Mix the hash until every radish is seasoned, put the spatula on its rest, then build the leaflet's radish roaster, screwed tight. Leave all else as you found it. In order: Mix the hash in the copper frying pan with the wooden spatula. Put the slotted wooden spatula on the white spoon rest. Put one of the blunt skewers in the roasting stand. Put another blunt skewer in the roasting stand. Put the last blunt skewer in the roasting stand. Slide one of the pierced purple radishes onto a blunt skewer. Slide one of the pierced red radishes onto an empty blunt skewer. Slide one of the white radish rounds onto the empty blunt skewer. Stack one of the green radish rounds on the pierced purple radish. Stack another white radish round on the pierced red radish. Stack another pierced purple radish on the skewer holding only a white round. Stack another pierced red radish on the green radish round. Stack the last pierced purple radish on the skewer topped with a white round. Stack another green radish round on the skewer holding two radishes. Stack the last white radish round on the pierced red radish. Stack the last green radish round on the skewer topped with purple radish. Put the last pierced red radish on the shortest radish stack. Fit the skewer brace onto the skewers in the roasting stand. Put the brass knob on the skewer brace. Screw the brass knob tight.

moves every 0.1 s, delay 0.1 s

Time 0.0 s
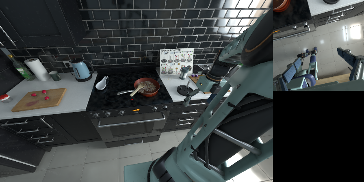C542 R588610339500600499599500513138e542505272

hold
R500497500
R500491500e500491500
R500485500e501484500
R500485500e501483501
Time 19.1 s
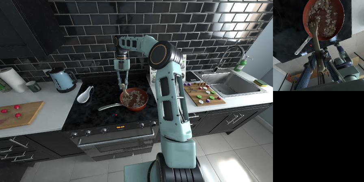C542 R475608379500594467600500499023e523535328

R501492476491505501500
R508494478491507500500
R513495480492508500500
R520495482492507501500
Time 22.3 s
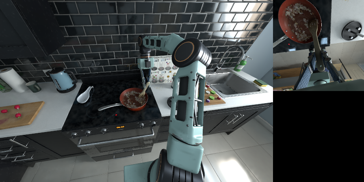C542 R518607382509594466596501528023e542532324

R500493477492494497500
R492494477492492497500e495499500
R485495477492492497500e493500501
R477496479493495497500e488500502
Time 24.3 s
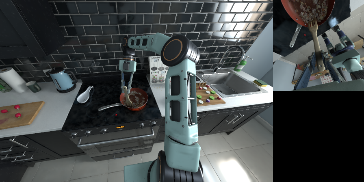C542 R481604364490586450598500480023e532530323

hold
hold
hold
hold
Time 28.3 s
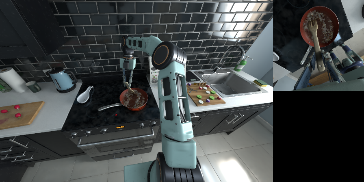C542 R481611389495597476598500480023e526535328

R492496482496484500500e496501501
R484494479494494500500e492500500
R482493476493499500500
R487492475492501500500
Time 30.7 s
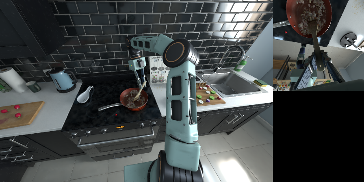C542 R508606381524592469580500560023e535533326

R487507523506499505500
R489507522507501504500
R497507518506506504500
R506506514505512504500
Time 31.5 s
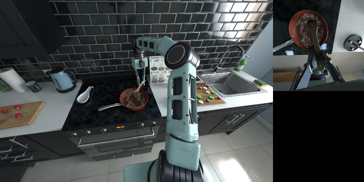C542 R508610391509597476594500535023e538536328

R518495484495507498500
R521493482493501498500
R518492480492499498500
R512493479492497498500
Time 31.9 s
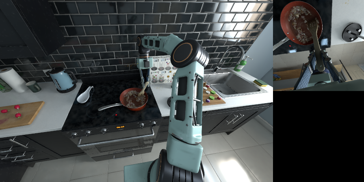C542 R516608384509594468596500527023e542534325

R506493477492495497500
R500493476492494497500
R492494476492493497500
R486495478492492497500e492500502
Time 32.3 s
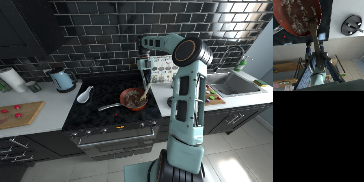C542 R518605374515590458594500534023e542531323

R477496479493494497500e489502504
R469497481495499498500
R460498485496506499500
R454499490498514500500
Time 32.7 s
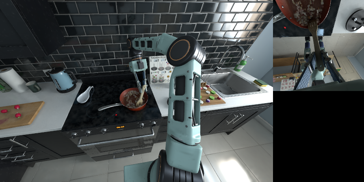C542 R507603366520586452592499538023e537531323

R454501495500523501500
R457502498501530501500
R463501500501532501500e502499499
R470500501501531502500
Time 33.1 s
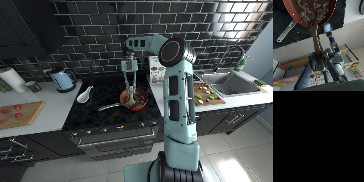C542 R488604364503586449600498503023e531532325

R482500501500520502500
hold
hold
hold
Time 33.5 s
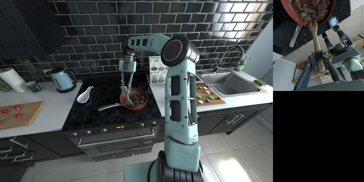C542 R481604364490586450598500480023e533531324

hold
hold
hold
hold
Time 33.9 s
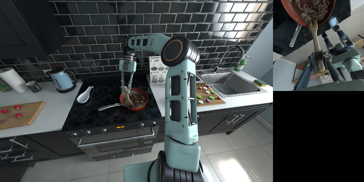C542 R481604364490586450598500480023e533531324

hold
hold
hold
hold
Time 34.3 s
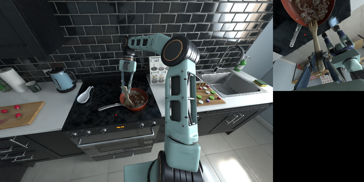C542 R481604364490586450598500480023e533531324

hold
hold
hold
hold
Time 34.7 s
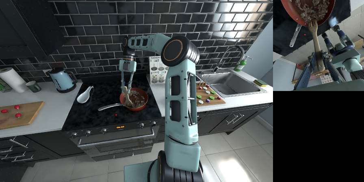C542 R481604364490586450598500480023e533531324

hold
hold
hold
hold
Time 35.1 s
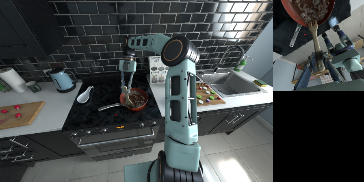C542 R481604364490586450598500480023e533531324

hold
hold
hold
hold
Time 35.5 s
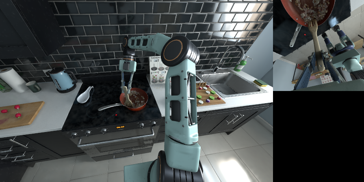C542 R481604364490586450598500480023e533531324

hold
hold
hold
hold
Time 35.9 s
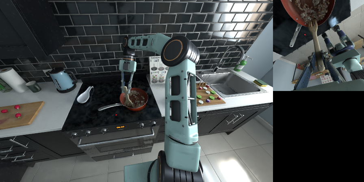C542 R481604364490586450598500480023e533531324

hold
hold
hold
hold
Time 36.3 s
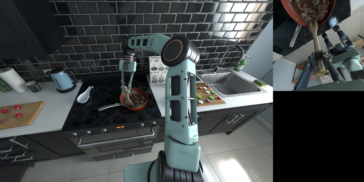C542 R481604364490586450598500480023e533531324

hold
hold
hold
R500500502500501500500
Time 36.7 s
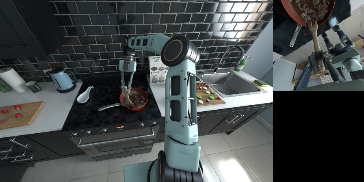C542 R481604364490586450598500480023e533531324

R499502510502507499500
R499504519505512499500
R501505524507511499500
R504505526507508498500
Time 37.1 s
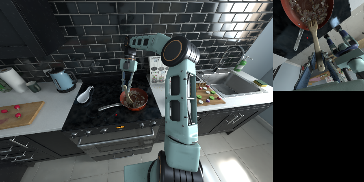C542 R481605370485588455595500469023e533531324

R505506526507506497500
R507506527507504497500
R507507526508503497500
R507508526508501497500
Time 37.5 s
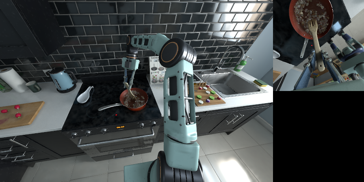C542 R484607381486593465592500462023e532532326

R503508524508498497500
R499508522507494497500
R491506510505489498500
R484503498503484500500
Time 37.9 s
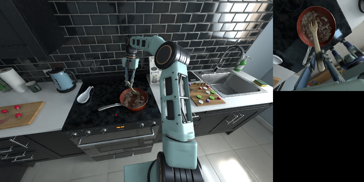C542 R484611390492596474594499467023e528535328

R488500489500478500500e494503501
R495498486498476500500
R492496483496484501500
R484494479494494501500
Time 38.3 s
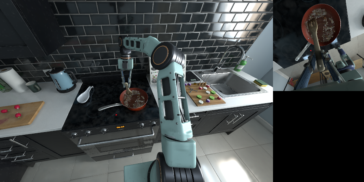C542 R480610386499596473600500497023e525536329

R482493476493499500500
R487492475492501500500
R495492475491503500500
R501492476491505501500
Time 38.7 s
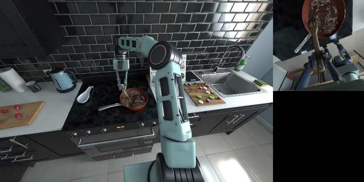C542 R474607376500593463600500498023e523535328

R508494479491507501500
R514494480491508501500
R521495482492507501500
R527496486493505500500
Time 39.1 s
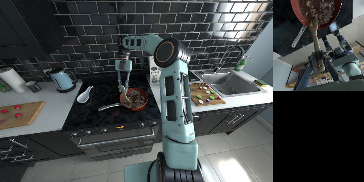C542 R478604366494588453599501488023e527532326

R535497492494501500500e521498496
R541499498496495500500e520501499
R546500503498485500500
R547501507500476499500
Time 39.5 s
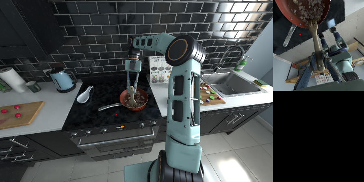C542 R494603364494585447600501491023e536530323

R541502509502470499500
R534501510502468499500
R525501512502470499500
R516502516504473500500
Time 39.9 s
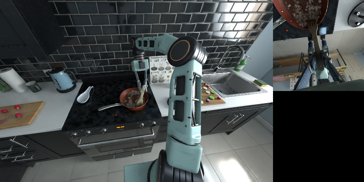C542 R510604367516586451594501533023e538531323

R504503520505480502500e497503503
R493504523506488503500e497506506
R488505524507492504500e495507507
R486506523507494504500e495506506
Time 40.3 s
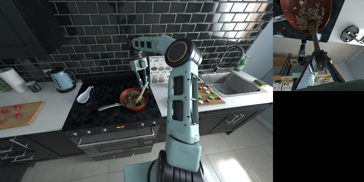C542 R511605376525589463582501557023e537533325

R486506523507496505500
R486506524507498505500
R487507523506499505500
R489508521506501504500
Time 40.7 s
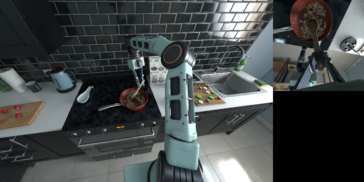C542 R505608386521594473579500561023e534536328

R498507519506507504500
R507505514505512503500
R512503503503518502500
R513500493501521500500
